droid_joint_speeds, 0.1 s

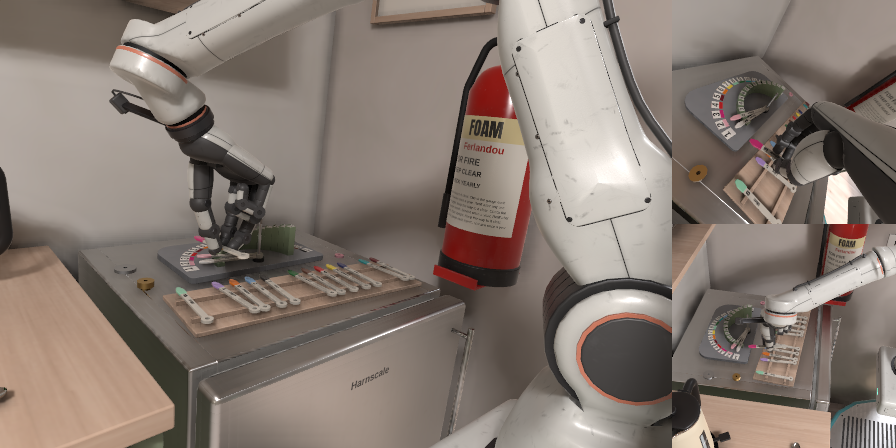R joints -27 19 95 -65 94 86, 595 125 104, -1 0 -100, 25 -97 0, 5, tips 21 53 176, 34 80 178, 9 80 178, -14 59 80, -31 59 73. Torso joints 432. Base. Camera -49 430 321, 74 -63 -24, -62 -78 11

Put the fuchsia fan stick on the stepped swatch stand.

[0.43, -0.18, -0.03, 0.25, -1.02, -0.96, 1.00, 0.000, 0.000, 0.000, 0.000, 0.000, 0.000, 0.000, 0.000, 0.000, 0.000, 0.000, 0.000, 0.000, 0.000, 0.000, -0.001, 0.000, 0.000, 0.00]
